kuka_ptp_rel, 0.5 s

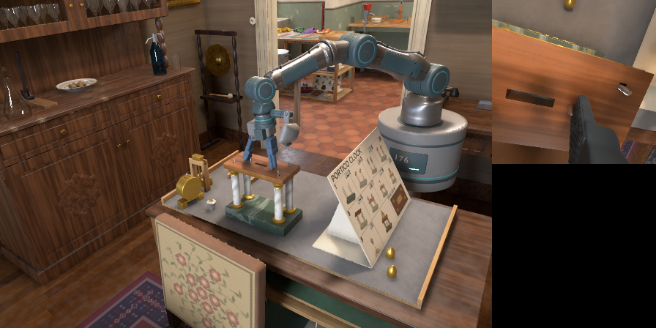R joints 27 61 45 7 78 -28, 700 -304 235, 0 14 -99, 1 99 14, 90. Torso joints 299. Base. Camera 1617 285 796, -71 -54 -45, -58 81 -6

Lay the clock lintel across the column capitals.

PTP_REL {A1 -0.08, A2 -0.64, A3 -0.41, A4 -0.02, A5 1.04, A6 0.22}
GRIP(90.0)
